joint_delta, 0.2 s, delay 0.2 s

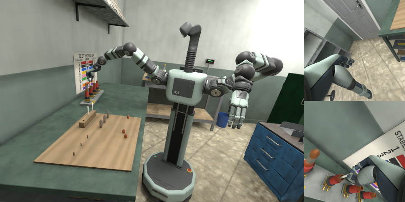R joints 141 33 -87 83 -35 -11 27, 242 -756 172, 1 -3 -100, 24 -97 3, 0, tips 13 32 104, 14 47 105, 5 37 56, -8 35 50. L joints 151 49 50 110 65 -8 -33, 505 266 242, 0 0 -100, -100 0 0, 81, tips 13 10 103, 18 -89 104, 3 -89 105, -11 -90 102. Torso joints 705. Base. Camera 1077 158 455, -87 -35 -34, -41 91 11

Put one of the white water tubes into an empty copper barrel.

R476516527515516536496500t501504499i501496499m500500500r500500500 B500500500
